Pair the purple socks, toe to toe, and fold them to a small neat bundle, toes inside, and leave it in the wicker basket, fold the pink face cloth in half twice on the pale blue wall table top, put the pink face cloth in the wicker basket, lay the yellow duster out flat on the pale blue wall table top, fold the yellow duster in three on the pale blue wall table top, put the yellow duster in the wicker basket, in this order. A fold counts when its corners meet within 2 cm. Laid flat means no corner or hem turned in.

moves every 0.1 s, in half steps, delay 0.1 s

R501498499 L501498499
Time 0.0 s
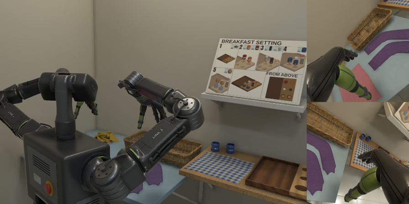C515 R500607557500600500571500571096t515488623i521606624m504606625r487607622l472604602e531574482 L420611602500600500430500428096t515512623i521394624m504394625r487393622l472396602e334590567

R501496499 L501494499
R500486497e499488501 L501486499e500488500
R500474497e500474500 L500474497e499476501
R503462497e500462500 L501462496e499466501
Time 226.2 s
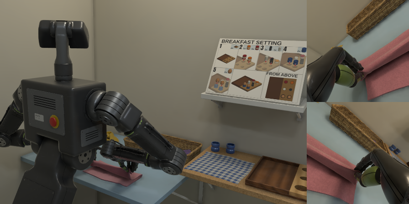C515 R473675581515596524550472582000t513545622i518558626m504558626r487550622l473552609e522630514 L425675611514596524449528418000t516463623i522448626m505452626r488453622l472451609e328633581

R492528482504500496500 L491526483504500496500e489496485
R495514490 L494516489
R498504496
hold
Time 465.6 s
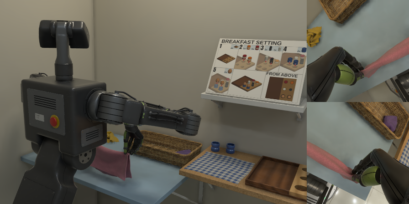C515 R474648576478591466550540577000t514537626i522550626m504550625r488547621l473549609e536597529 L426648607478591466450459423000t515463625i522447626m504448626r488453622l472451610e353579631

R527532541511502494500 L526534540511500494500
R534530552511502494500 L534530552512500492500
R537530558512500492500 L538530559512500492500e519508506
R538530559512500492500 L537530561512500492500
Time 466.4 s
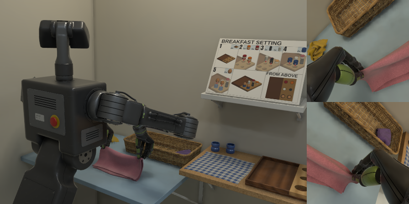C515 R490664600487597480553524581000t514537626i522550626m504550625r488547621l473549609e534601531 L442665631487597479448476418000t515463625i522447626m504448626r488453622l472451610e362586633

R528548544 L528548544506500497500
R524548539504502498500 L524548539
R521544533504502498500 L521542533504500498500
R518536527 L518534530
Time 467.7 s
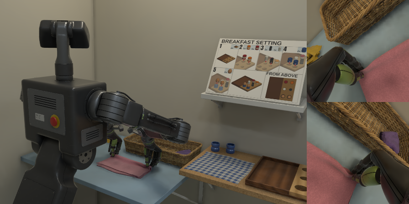C515 R499681613488598483554521582000t514537626i522550626m504550625r488547621l473549609e528608536 L450681645489598483447479418000t515462625i522447626m504448626r488453622l472451610e372594632

R501494501t502501497i499510500m500515500r499518502l497519502 L501494501t500501498i499492499m500489499r499479502l498482501
R501490501t501481499i499521500m500524500r499527501l499525501 L501490501t500520500i499479499m500477500r499470501l499475500
R501486501t501476500i500523499m500522500r500521500 L501488501t500524500i499480499m500482500r500481499l501480499
R501472501t501478500i500519499m500514500r501509498 L501472501i500482499m500485500r501492498
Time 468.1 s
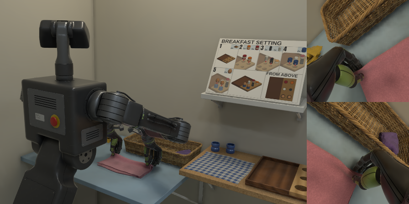C515 R499680614488598483554521582022t515529624i521565626m504568625r486569623l471570611e528608536 L451680645489598483447479418024t515471624i521434626m504432625r487429624l470431610e372594633

R503458500501496499500t500492500i500508500m500505500r501506499l502507499 L499456501501502499500t500507500i500493500m500494500r501496498l502493499
R500458492504486498500t500499500i500502500e518474492 L486454501503512497500i500498500m500497500
R495468482507476498500i500499500r500503500l501503499 L469464499504522496500r500497500
R493482478508468500500 L457476499505528491500i500501500
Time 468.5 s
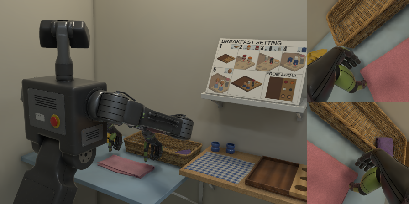C515 R499672614490598484548518586047t515516624i521577625m504577625r487577622l473579610e530604535 L449672646489598485442481421046t515484624i521422625m504423625r488423621l473421609e369590633

R493494475510466498500t500501500 L453488498505530491500
R492500473510466498500 L453492498507530493500
R492500473510466498500 L455492499507530493500
R493500475510466498500 L455494499505530491500e447480484
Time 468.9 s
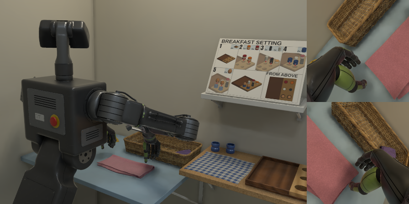C515 R498671609495599490524511596045t515517624i521577625m504577625r487577622l473579609e535602528 L439669647492599491424488436046t515484625i521423625m504423625r487422622l473421609e355587631

R493500475508464500500 L455494499505530491500
R493500475508464500500 L457492499505530494500
R493500478508466500500 L457492499505530494500
R495502482508466500500e513484482 L462494500504528493500
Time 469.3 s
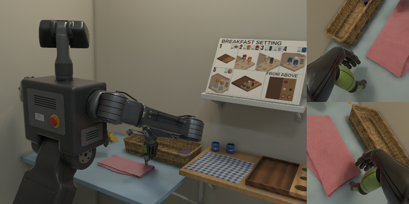C515 R496671604499600495497505600045t515517624i521577625m504577625r487577622l473579609e538601521 L429668648496600497411495455046t515484625i521423625m504423625r487422622l473421609e343583627

R496502483508466500500e511480488 L468496503503524494500
R497504486507464501500 L473496503504522496500
R497506489506464503500 L476494503504522496500
R498506493506466503500 L479496502503520500500
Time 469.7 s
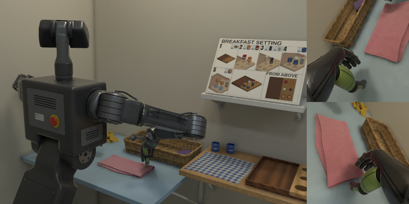C515 R495672601499600501470499595045t515517624i521577625m504577625r487577622l473579609e541597518 L422668649500600499404500472046t515484625i521423625m504423625r487422622l473421609e337579624

R497506494506464503500 L483498504503518500500
R500508497506464503500 L487498505501518499500e500502500
R500508500506466503500 L490498505500516500500
R500506500506466503500 L490496505501516501500
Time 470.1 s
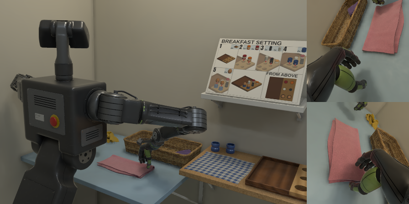C515 R495675601496600504446495584045t515517624i521577625m504577625r487577622l473579609e541591521 L418668650501600500401501486046t515484625i521423625m504423625r487422622l473421609e335579623

R500506500506464503500 L489496503501516501500
R499508499504462504500 L490498502500516500500
R497508500504464504500e486540503 L492498503500516500500
R497506500506468503500e488528508 L492496503500514500500
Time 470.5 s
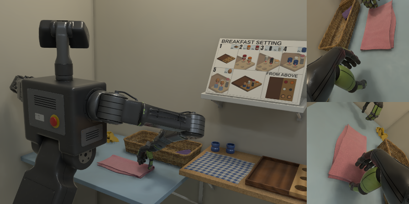C515 R494677602492600506426490566045t515517624i521577625m504577625r487577622l473579609e540597521 L416668651500600500400500498046t515484625i521423625m504423625r487422622l473421609e334580623

R499504499506474503500 L494496503500510500500
R500502497501486501500 L497498500500506500500
R500498497500496500500
hold
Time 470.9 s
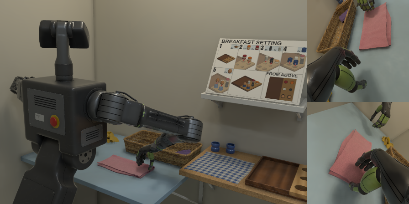C515 R494678602490599507417488554045t515517624i521577625m504577625r487577622l473579609e538602522 L415668652501600500400501505046t515484625i521423625m504423625r487422622l473421609e334582622

hold
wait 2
R499512501
R499524504
R499518501
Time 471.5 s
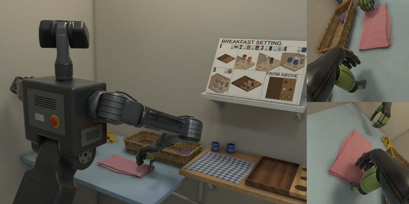C515 R494679602490599507417488554045t515517624i521577625m504577625r487577622l473579609e537602523 L415668652500600500400500505046t515484625i521423625m504423625r487422622l473421609e334582623

hold
hold
hold
R500500497
R500506497
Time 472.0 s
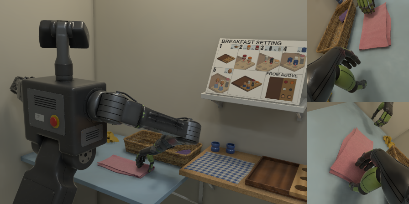C515 R493681603490599507417488554045t515517624i521577625m504577625r487577622l473579609e536604523 L415668652500600500400500505046t515484625i521423625m504423625r487422622l473421609e334582623

R500510497
R500510497
R500506497500500500500
R500504497
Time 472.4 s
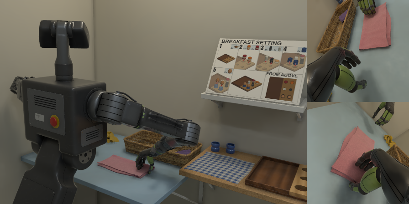C515 R493684602490599507417488554045t515517624i521577625m504577625r487577622l473579609e536605523 L415668652500600500400500505046t515484625i521423625m504423625r487422622l473421609e334582623

R500504497
R500506497
hold
hold
R500504497t499500500
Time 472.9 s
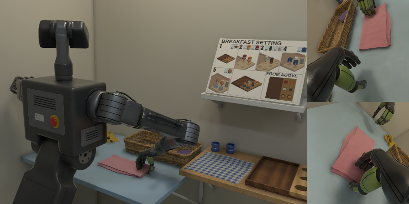C515 R493684603490599507417488554045t516517624i521577625m504577625r487577622l473579609e535606524 L415668652500600500400500505046t515484625i521423625m504423625r487422622l473421609e334582623

hold
hold
R500504497
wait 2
Rt499505500i500495500m500495500r500495500l500495500
R500504497500502500500
Ri500495500m500495500r500495500l500495500
Rt500505500i500495500m500495500r500495500l500495500
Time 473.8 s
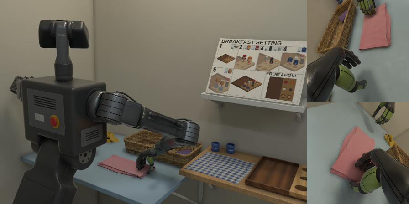C515 R493684603491599506417489555039t515519624i521573625m504573625r487573622l473575609e535606524 L415668652500600500400500505046t515484625i521423625m504423625r487422622l473421609e335582623

Ri500495500m500495500r500495500l500495500
Rt500505500i500495500m500495500r500494500l500495500
Rt500505500i500495500m500495500r500494500l500495500
Rt500505500i500495500m500495500r500494500l500495500
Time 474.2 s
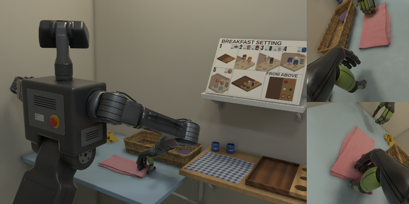C515 R493684603491599506417489555031t515522625i521568625m504568625r487566622l472569609e535605524 L415668652500600500400500505046t515484625i521423625m504423625r487422622l473421609e335582623

Rt500506500i500495500m500495500r500494500l500495500
R500506497t500506500i500494500m500495500r500494500l500495500
Rt500506500i500494500m500494500r500494500l500495500
R500504494t500506500i500494500m500495500r500494500l500495500
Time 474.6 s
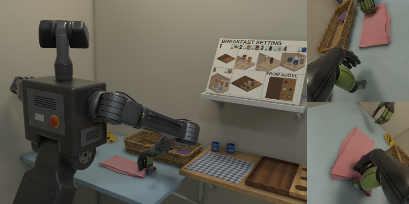C515 R493684603490599507417488555020t515527625i521562626m504562626r487559622l472562609e535606524 L415668652500600500400500505046t515484625i521423625m504423625r487422622l473421609e334582623

Rt500506500i500493500m500494500r500494500l500495500
Rt500507500i500493500m500494500r500494500l500495500
R503506494t500507499i500492499m500494499r500494499l500495500
Rt500509499i500491498m500494499r500494499l500495500
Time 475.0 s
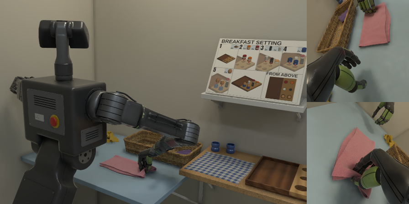C515 R493684603490599507417488555010t515532625i521557627m504556626r487552622l472556609e535606524 L415668652500600500400500505046t515484625i521423625m504423625r487422622l473421609e334582623

Rt500505499i500496499m500494500l500494500
Rm500494500
Rt501513496i499492497m501497498
Rt502526491i498485495m501494496
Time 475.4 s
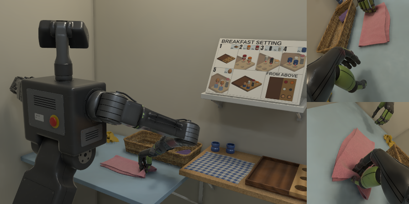C515 R493684603490599507417488555007t515532626i521555627m504553627r487547621l472550609e535606524 L415668652500600500400501505046t515484625i521423625m504423625r487422622l473421609e335582623

Rt504537483i498479491m501491494
Rt505539481i498477489m501489494
hold
R497496497
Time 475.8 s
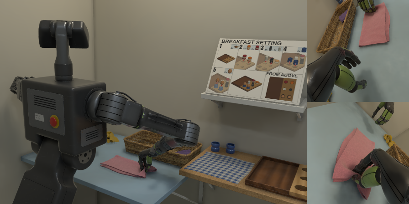C515 R493684603490599507417488555002t515537625i521553626m505554626r487547621l472549609e535606524 L415668652500600500400500505046t515484625i521423625m504423625r487422622l473421609e335582623

R490474499497500497500i498478490
R482454505496500496500
R475440512497498494500
R464438519494498492500
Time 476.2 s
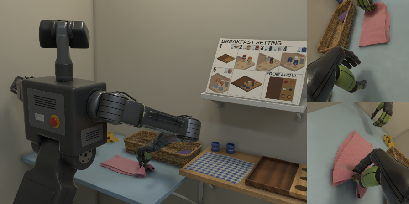C515 R491677604492600505417491555001t514537625i521552626m506554626r487547621l472549609e536602525 L415668652500600500400500505046t515484625i521423625m504423625r487422622l473421609e334582623

R452438526492500488500e487440559
R439444534489500485500e472436575
R427454542489498482500e453444587
R419474545488498481500e432456595
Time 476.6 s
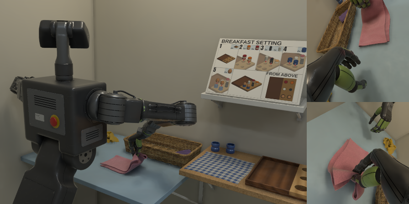C515 R480665611502600498416503555001t514537625i520552626m506554626r487547621l472549609e534590537 L415668652500600500400500505046t515484625i521423625m504423625r487422622l473421609e334582623

R414492546486500479500e415476593
R421510545488500481500e405494586
R431528540491500483500
R447532528494500486500 L501496496
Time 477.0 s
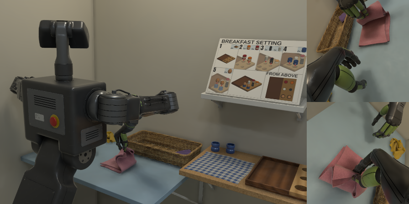C515 R463665622516598488418520553001t514537625i520552626m506553625r487547621l472549609e517584557 L415668652500600500400500505046t515484625i521423625m504423625r487422622l473421609e334582623

R463526517495500490500e440532530
R481516509e466532510
R493506502500500497500e483518504
hold
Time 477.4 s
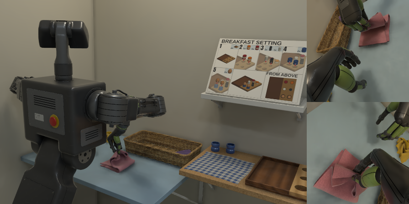C515 R456670626522596484419527552001t514537625i520552626m506553625r487547621l472549609e504589564 L415667652500600500400500505046t515484625i521423625m504423625r487422622l473421609e334581623

hold
hold
hold
R494500500500500497500
R489502506498500496500
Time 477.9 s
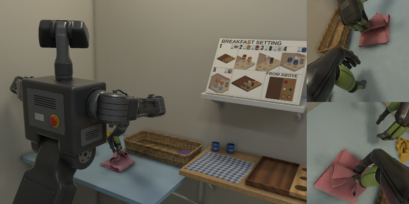C515 R456670626523596485419528552001t514537625i520552626m506553625r487547621l472549609e504589565 L415668652500600500400500505046t515484625i521423625m504423625r487422622l473421609e335581623

R486504506497500494500e471518508
R487504505497500494500e473522505
hold
R499498499501500499500
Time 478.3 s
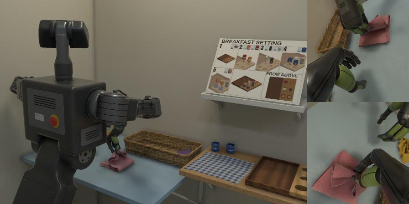C515 R453672628527595482420532551001t514537625i520552626m506553625r487547621l472549609e499592566 L415668652500600500400500505046t515484625i521423625m504423625r487422622l473421609e335581623

hold
hold
hold
hold
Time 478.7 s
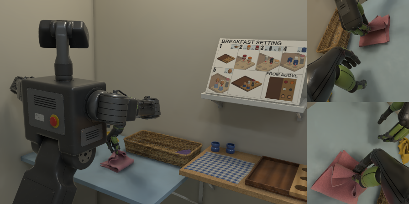C515 R453672628527595483421532552001t514537625i520552626m506553625r487547621l472549609e498592566 L415668652500600500400500505046t515484625i521423625m504423625r487422622l473421609e334581623

hold
R499516499498500496500
R496532502495500493500e461538505
R493536502495500493500e458548502
R494530500497500494500e465538500
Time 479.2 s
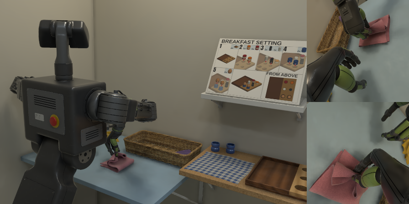C515 R453676629530593480422536551001t514537625i520552626m506553625r487547621l472549609e495596567 L415668652500600500400500505046t515484625i521423625m504423625r487422622l473421609e335581623

R499516499
hold
hold
hold
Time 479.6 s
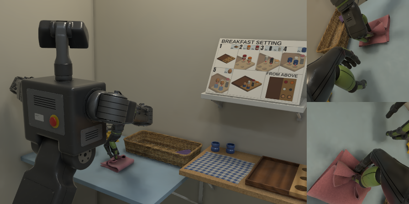C515 R452680629532593480422538550001t514537625i520552626m506553625r487547621l472549609e491601567 L415668652500600500400500505046t515484625i521423625m504423625r487422622l473421609e334582623

R501500496
hold
R500498497t504532485i499483492m499492496r500503501l500502500
R499496499t502512495i500499498m498505499r500508501l498510501
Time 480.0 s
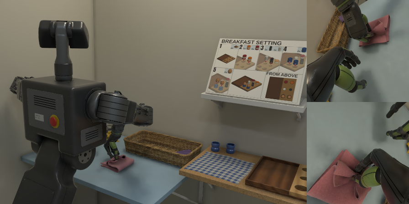C515 R452680629532593480422538550001t514537625i520552626m506553625r487547621l472549609e491601567 L415668652500600500400500505046t515484625i521423625m504423625r487422622l473421609e334582623

R497496500t501488500i500516501m499518500r498527502l499522501e487510499
R496496499t500478500i500523499m500522500r499526500l500523500e487514499
R496496499t501476500i500522498m500519500r501519499e487512499
R497494500t500486500i500513499m500509500r502508498l501509499e489508501
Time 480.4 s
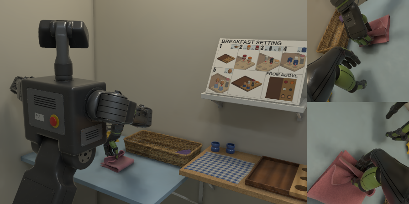C515 R451679630532593479422538550039t515520624i521573625m504575625r486574622l471573610e489603566 L415668652500600500400500505046t515484625i521423625m504423625r487422622l473421609e335581623

R496490499t500497500i500504500m500502500l501506499e490504502
R493482499e493502502
R496468499
R500450497501502501500
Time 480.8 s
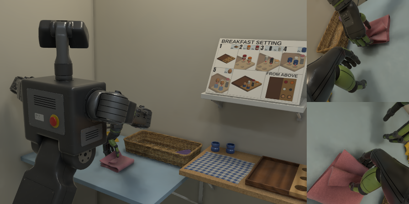C515 R450677630532593479422538550046t515516624i521577625m504577625r488577621l472579609e489603566 L415668652500600500400500505046t515484625i521423625m504423625r487422622l473421609e335581623

R515446487506508505500
R541460467509516511500
R563474452513522515500
R570480447515524516500
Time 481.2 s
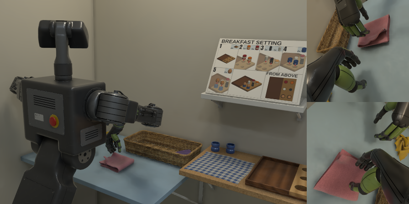C515 R455668626525595482425531559046t515516624i521577625m504577625r488577621l472579609e501600563 L415668652501600500400501505046t515484625i521423625m504423625r487422622l473421609e335581623

R570484444515526516500
R567486445516526518500e591506412
R565486446514524518500e579502410
R565486446512524516500
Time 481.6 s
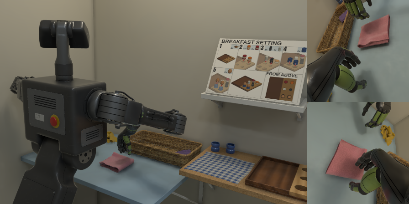C515 R470665615510599492436513575046t515516624i521577625m504577625r488577621l472579609e524602544 L415668652500600500400500505046t515484625i521423625m504423625r487422622l473421609e334582623

R557490455512520514500
R541492467510514509500
R525494479506508505500
hold
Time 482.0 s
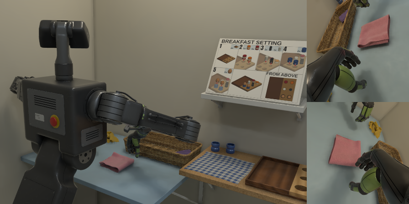C515 R480663606501600500446500584046t515516624i521577625m504577625r488577621l472579609e536603526 L415668652500600500400500505046t515484625i521423625m504423625r487422622l473421609e334582623

R501498499499502501500
hold
R500500497500500500500
hold
